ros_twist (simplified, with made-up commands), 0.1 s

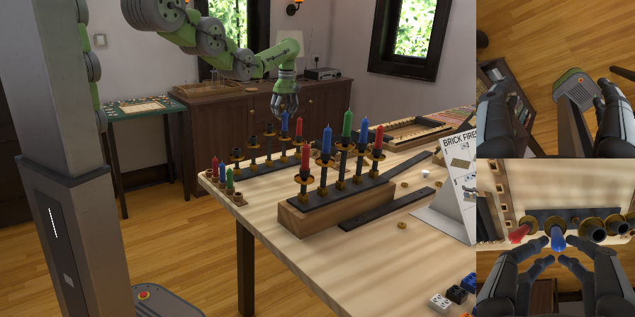R 675 -227 209, -4 2 -100, -91 41 5, 25, tips 18 -18 146, 18 24 146, -18 11 146, -18 -9 146. L 129 464 99, 0 0 -100, 70 -71 0, 126, tips 18 74 147, 18 -74 147, -18 -74 147, -18 74 147. Base. Camera -508 -865 599, 74 54 -40, 59 -81 -2

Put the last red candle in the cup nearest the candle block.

right_twist: {linear: {x: -0.002, y: 0.004, z: 0.094}, angular: {x: 0.00, y: 0.00, z: 0.00}}
right_gripper: {position: 0.049}
right_thumb: {thumb_x: 0.000, thumb_y: 0.000, thumb_z: 0.000}
right_index: {index_x: 0.000, index_y: 0.000, index_z: 0.000}
right_middle: {middle_x: 0.000, middle_y: 0.013, middle_z: -0.001}
right_ring: {ring_x: 0.000, ring_y: -0.013, ring_z: -0.001}
left_twist: {linear: {x: 0.000, y: 0.000, z: 0.000}, angular: {x: 0.00, y: 0.00, z: 0.00}}
left_gripper: {position: 0.126}
left_thumb: {thumb_x: 0.000, thumb_y: 0.000, thumb_z: 0.000}
left_index: {index_x: 0.000, index_y: 0.000, index_z: 0.000}
left_middle: {middle_x: 0.000, middle_y: 0.000, middle_z: 0.000}
left_ring: {ring_x: 0.000, ring_y: 0.000, ring_z: 0.000}
cmd_vel: {linear: {x: 0.000, y: 0.000}, angular: {z: 0.00}}
